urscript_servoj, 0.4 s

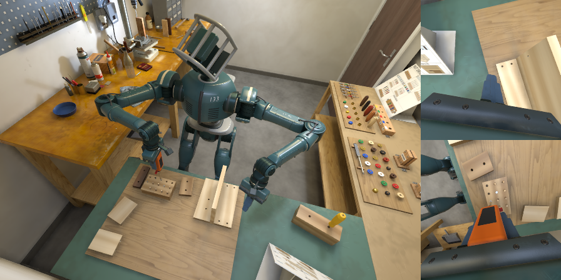R joints 96 34 -85 105 -83 97 -21, 428 -113 202, -1 0 -100, 100 4 -1, 42. L joints 103 74 -105 114 -100 61 17, 490 319 153, 45 -13 -88, -43 -90 -9, 0. Torso joints 365. Base. Camera 901 243 978, -66 -16 -74, -29 96 5
servoj([1.6765, 0.5990, -1.4788, 1.8323, -1.4418, 1.6996, -0.3622]) # right
rq_move(158) # right
servoj([1.7957, 1.2863, -1.8392, 1.9877, -1.7521, 1.0597, 0.2900]) # left
rq_move(255) # left
set_torso([0.365])
set_base([0.000, 0.000, 0.0000])

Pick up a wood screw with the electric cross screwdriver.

servoj([1.6864, 0.5972, -1.4719, 1.8297, -1.4316, 1.7101, -0.3610]) # right
rq_move(181) # right
servoj([1.7958, 1.2876, -1.8390, 1.9890, -1.7520, 1.0599, 0.2899]) # left
set_base([0.000, 0.000, 0.0002])
